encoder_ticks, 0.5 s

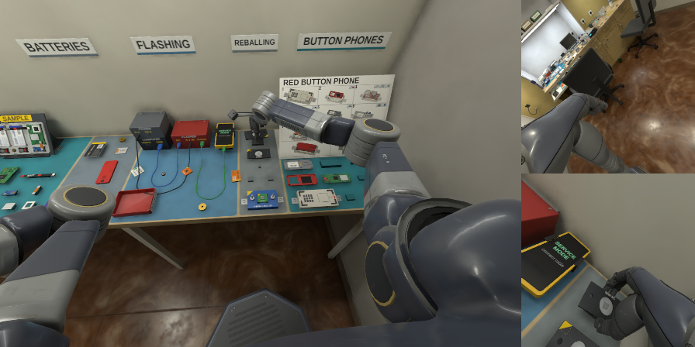R joints 28 78 -89 55 52 -53 47, 711 -209 60, 4 0 -100, 99 -14 4, 45, tips 15 17 124, 24 76 126, 7 76 125, -10 43 56, -22 42 51. L joints 9 74 48 129 -105 -96 3, 115 465 251, 2 1 -100, 77 -64 1, 96, tips 15 12 123, 21 -106 124, 4 -106 125, -13 -107 122, -28 -104 102. Torso joints 557. Base. Head -19 52. Camera 106 -24 592, 59 -20 -79, -32 -95 0
2365,2932,1033,2677,2636,1442,2581,45,15,17,124,24,76,126,7,76,125,-10,43,56,-22,42,51,2149,2891,2599,3513,848,960,2086,96,15,12,123,21,-106,124,4,-106,125,-13,-107,122,-28,-104,102,557,0,0,2048,1833,2635

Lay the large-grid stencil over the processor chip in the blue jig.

2574,2937,991,2922,2832,1624,2116,30,16,39,120,23,64,124,6,65,122,-11,43,55,-22,42,51,2149,2891,2598,3512,847,960,2087,96,15,12,123,21,-106,124,4,-106,125,-13,-107,122,-28,-104,102,557,0,0,2048,1835,2635
